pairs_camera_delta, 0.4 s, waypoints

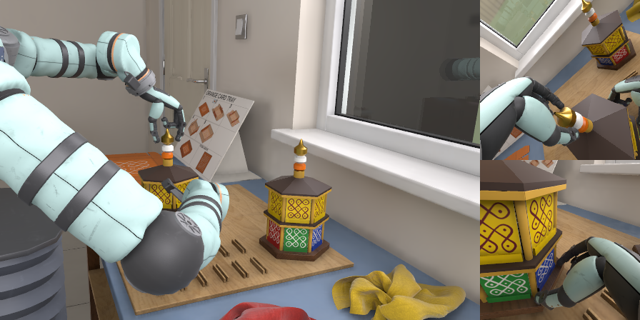R -112 153 936, -56 60 57, 58 -19 79, 33, tips 16 7 105, 14 70 105, 5 36 61. L -158 -50 927, -3 97 25, -85 10 -52, 22, tips 12 -15 105, 13 -63 105, 6 -36 62. Base. Camera 415, 3 -97 -25

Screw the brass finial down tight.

R: position x=+0 y=+5 z=+1 rotation rx=-0.5 ry=+0.0 rz=-0.1 grip=+1 thumb thumb_x=-4 thumb_y=+0 thumb_z=+0 index index_x=-2 index_y=+1 index_z=+0 middle middle_x=+0 middle_y=+0 middle_z=+0 | L: position x=+0 y=+0 z=+0 rotation rx=-0.5 ry=-0.6 rz=+0.2 grip=-8 thumb thumb_x=+1 thumb_y=-5 thumb_z=+0 index index_x=+0 index_y=+5 index_z=+0 middle middle_x=+0 middle_y=+0 middle_z=+0 | base forward=+0 left=+0 turn_left=+0.0
